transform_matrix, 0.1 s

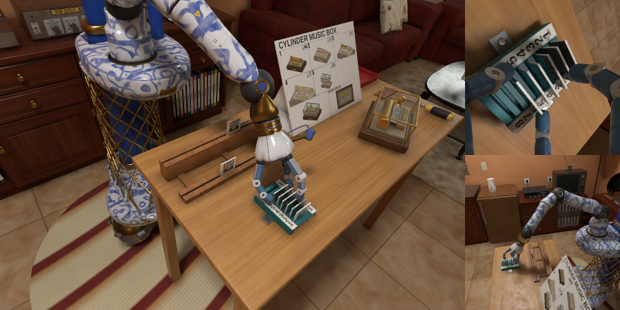R 740 72 60, 56 1 -83, 45 -85 29, 65, tips 0 -41 147, 34 20 146, -35 21 146. Base. Camera 977 -314 555, -56 49 -67, 61 79 7
matrix: 0.702 0.445 0.557 0.740 0.529 -0.848 0.012 0.072 0.477 0.286 -0.831 0.060; gripper: 0.065; thumb: 0.000 -0.041 0.147; index: 0.034 0.020 0.146; middle: -0.035 0.021 0.146
base: 0.000 0.000 0.000

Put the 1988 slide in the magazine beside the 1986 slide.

matrix: 0.702 0.445 0.557 0.733 0.529 -0.849 0.012 0.074 0.478 0.286 -0.831 0.077; gripper: 0.071; thumb: 0.000 -0.043 0.147; index: 0.037 0.021 0.147; middle: -0.038 0.022 0.146
